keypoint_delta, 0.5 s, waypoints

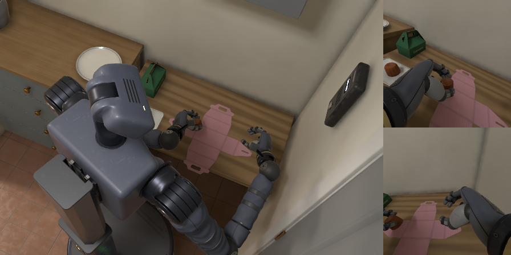R 353 1297 704, -48 70 53, 61 -17 77, 32, tips 15 23 124, 24 70 126, 6 71 126, -10 40 66, -22 39 59. L 161 1348 789, 72 65 24, 32 0 -95, 29, tips 16 -24 124, 24 -66 125, 6 -69 125, -10 -42 58, -22 -41 53. Base. Camera 1448, 9 87 49, 99 -10 0

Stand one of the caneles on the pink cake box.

R500499500498502496503500503t500500500i500500500r500500500l500500500 L577528487498499494515499468t501494499i500502500m500504499r500501500l501501501 B500500500
